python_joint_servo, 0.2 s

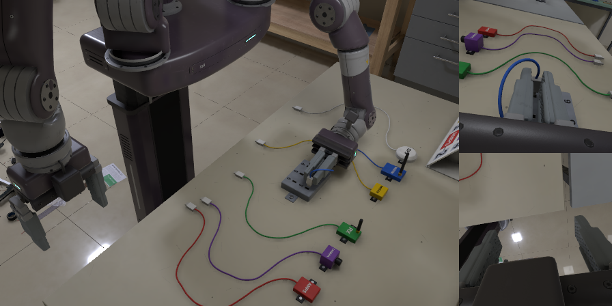R joints 60 22 17 109 0 31 -60, 240 -500 226, 0 0 -100, 0 -100 0, 94. L joints 1 66 71 25 -94 -81 -161, 406 -25 53, 0 -98 -18, -100 0 1, 13. Torso joints 843. Base. Camera 678 -666 717, -47 58 -66, 78 63 0
right.servo_j([1.049, 0.389, 0.296, 1.911, 0.000, 0.547, -1.049])
right.gripper.move(0.094)
left.servo_j([0.020, 1.159, 1.231, 0.437, -1.645, -1.411, -2.812])
left.gripper.move(0.013)
torso.move(0.843)
base.move(0.000, 0.000, 0.000)

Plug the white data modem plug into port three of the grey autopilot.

left.servo_j([0.010, 1.181, 1.223, 0.428, -1.635, -1.407, -2.817])
left.gripper.move(0.000)
